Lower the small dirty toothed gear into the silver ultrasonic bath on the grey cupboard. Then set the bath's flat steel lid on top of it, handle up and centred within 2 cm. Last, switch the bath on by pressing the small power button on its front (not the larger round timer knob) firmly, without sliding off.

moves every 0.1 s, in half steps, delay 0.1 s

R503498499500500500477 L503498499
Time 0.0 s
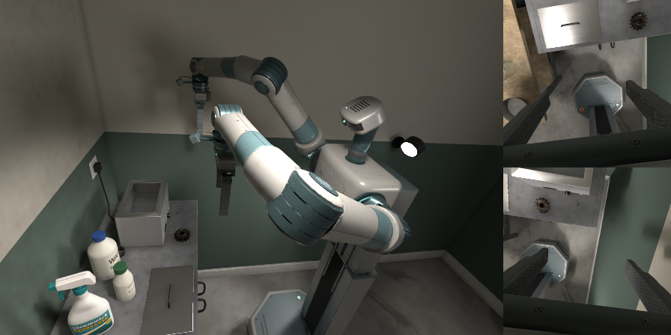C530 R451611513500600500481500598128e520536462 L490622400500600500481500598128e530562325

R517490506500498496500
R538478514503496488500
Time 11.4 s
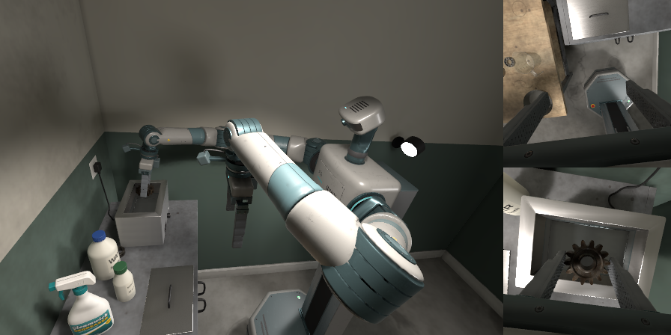C530 R400673466484599496481501598071e482620515 L501620368500600500481500598128e549566300

R499496502
hold
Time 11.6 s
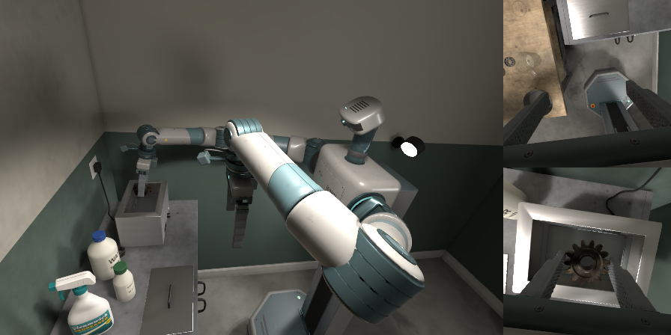C530 R398673466483598497481500598071e481619514 L501620368500600500481500598128e549566300

hold
R503518499
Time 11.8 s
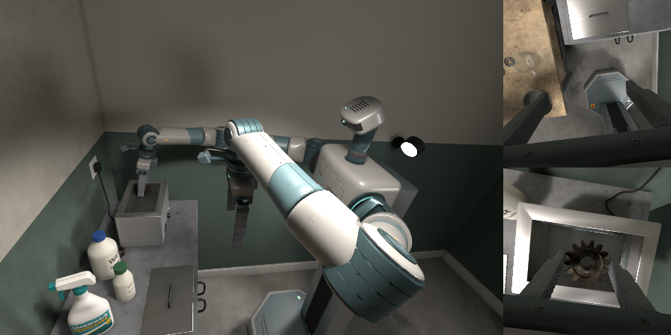C530 R397673466483598497481500598071e481619514 L501620369500600500481500598128e549566300

R504542498
R505572499
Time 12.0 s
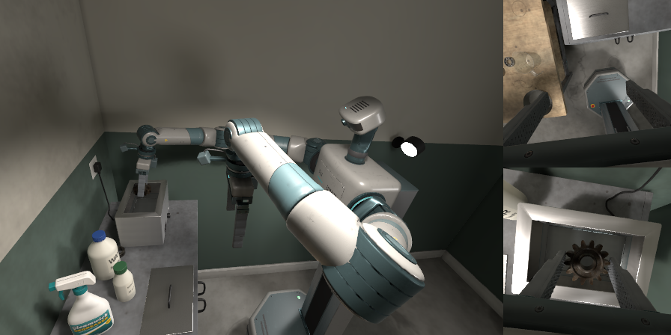C530 R397674466483598497481500598071e481619514 L501620369500600500481500598128e549566300

R504590500500498500500
R504604500
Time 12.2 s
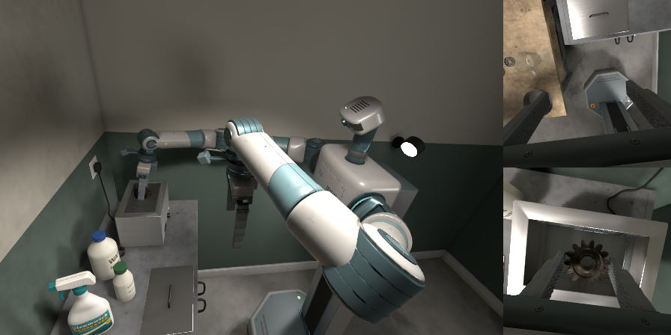C530 R397681466483598497481500598071e482624514 L501620368500600500481500598128e549566300

R504606500
R505596499
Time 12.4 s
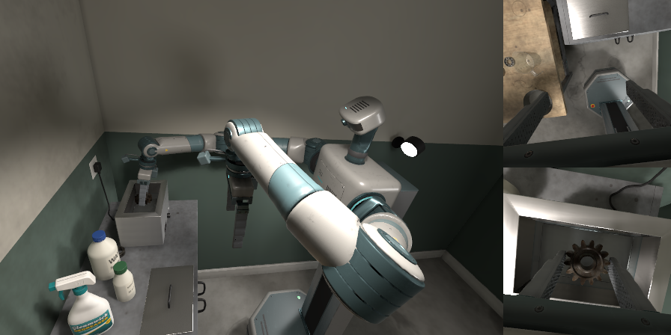C530 R397690466483598496481500598071e482629513 L501620369500600500481500598128e549566300

R505582499
R504562500
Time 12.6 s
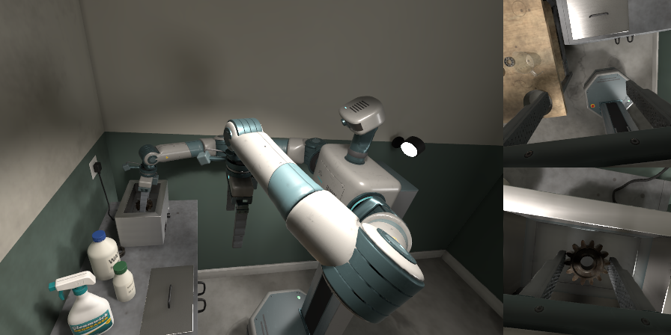C530 R397697466483599497481500598071e482631513 L501620369500600500481500598128e549566300

R504550500
R503540502
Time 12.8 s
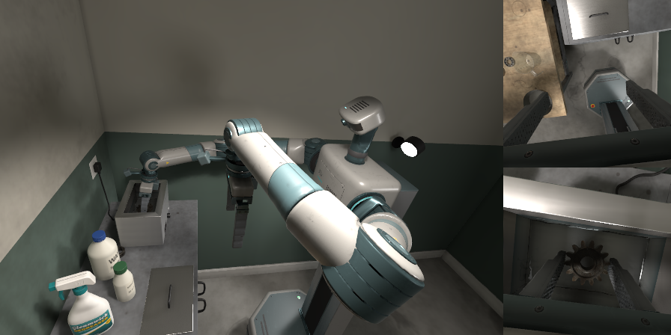C530 R398703466483598496480500598071e483634513 L501620369500600500481500598128e549566300

R504534500
R504520500
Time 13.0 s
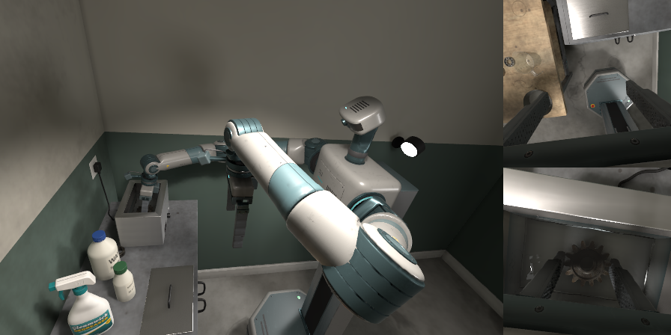C530 R398707466483598496481500598071e483636512 L501620369500600500481500598128e549566300

hold
R504500500
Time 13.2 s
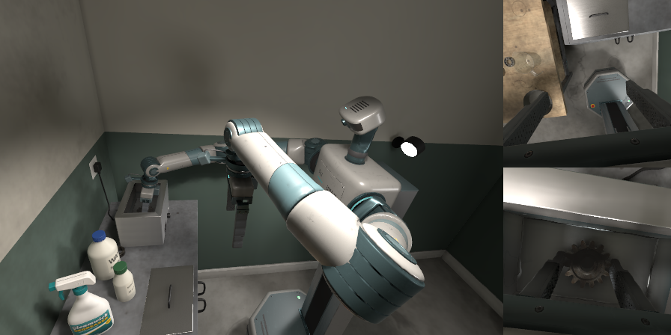C530 R398709466483598496481500598071e483637512 L501620369500600500481500598128e549566300

hold
hold
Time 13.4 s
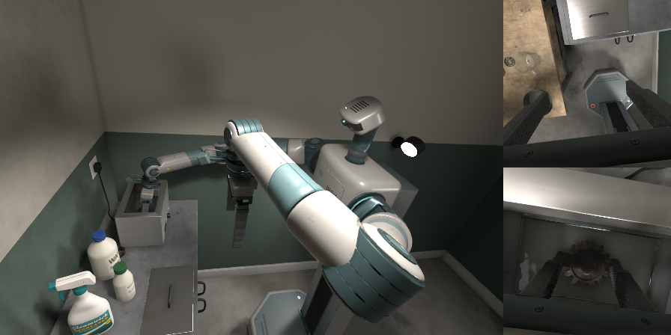C530 R398709466483598497480500598071e483637512 L501620368500600500481500598128e549566300

R504502500500500500519
hold
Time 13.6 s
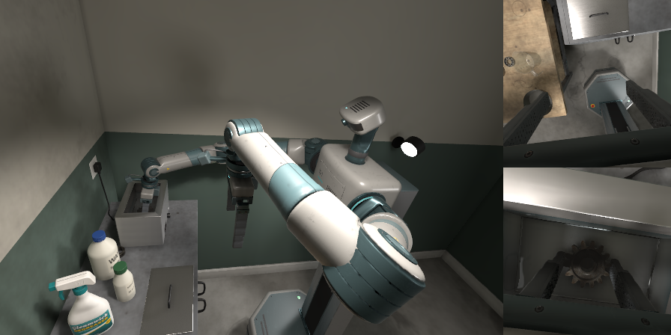C530 R398709466483598497480500598071e483637511 L501620368500600500481500598128e549566300

hold
R502498501
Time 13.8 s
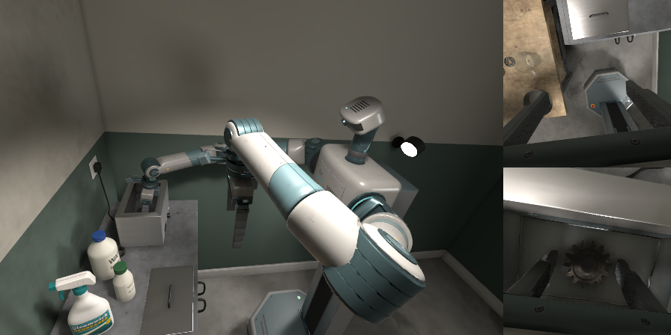C530 R398710466483598497480500598090e483638511 L501620368500600500481500598128e549566300

hold
hold
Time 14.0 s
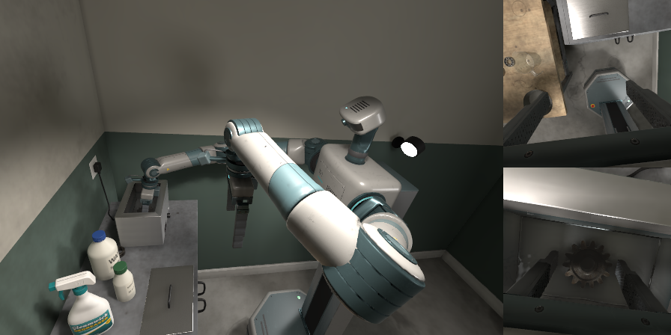C530 R398710466483598497480500598090e483638511 L501620368500600500481500598128e549566300

hold
R504472500500502500500
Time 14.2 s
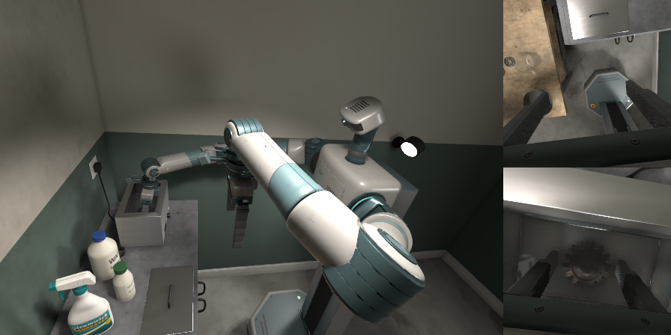C530 R398710466483598497480500598090e483638511 L501620368500600500481500598128e549566300

R506444501
R508406502498504499500e493466503
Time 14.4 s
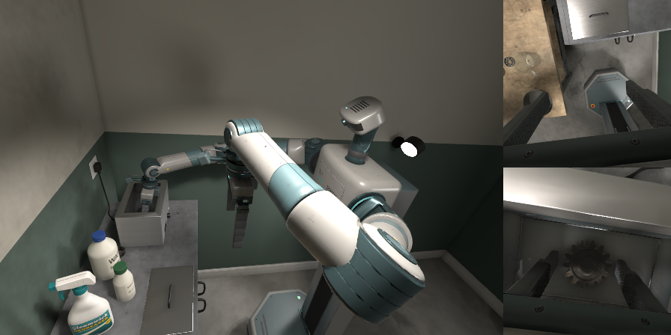C530 R398709466483598497481500598090e483637511 L501620368500600500481500598128e549566300

R509380501498506499500e496452507
R511364502498508499500
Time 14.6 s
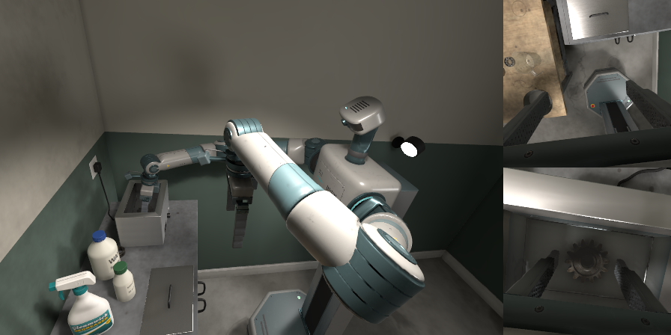C530 R398703466483598497481500598090e483635513 L501620368500600500481500598128e549566300

R513358498498508499500
R521368485498512499500
